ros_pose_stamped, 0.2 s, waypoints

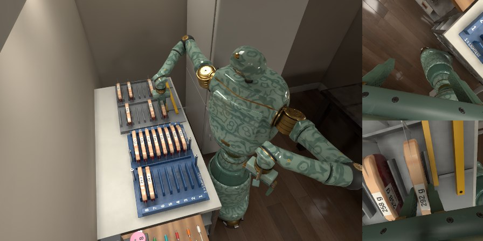R 171 -503 73, -1 0 -100, -86 51 1, 22. L 343 275 245, 0 0 -100, 0 -100 0, 110. Base. Camera 902 394 1131, -49 -48 -72, -70 71 0
right_pose: {position: {x: 0.1708, y: -0.5025, z: 0.0727}, orientation: {x: 0.496, y: -0.869, z: -0.002, w: 0.002}}
right_gripper: {position: 0.0218}
left_pose: {position: {x: 0.3429, y: 0.2754, z: 0.2450}, orientation: {x: -1.000, y: 0.000, z: 0.001, w: 0.000}}
left_gripper: {position: 0.1100}
base: {forward: 0.0000, left: 0.0000, turn_left: 0.000}

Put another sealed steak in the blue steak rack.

right_pose: {position: {x: 0.1710, y: -0.5026, z: 0.0903}, orientation: {x: 0.496, y: -0.868, z: -0.002, w: 0.001}}
right_gripper: {position: 0.0167}
left_pose: {position: {x: 0.3429, y: 0.2755, z: 0.2451}, orientation: {x: -1.000, y: 0.000, z: 0.001, w: 0.000}}
base: {forward: 0.0000, left: 0.0001, turn_left: 0.000}
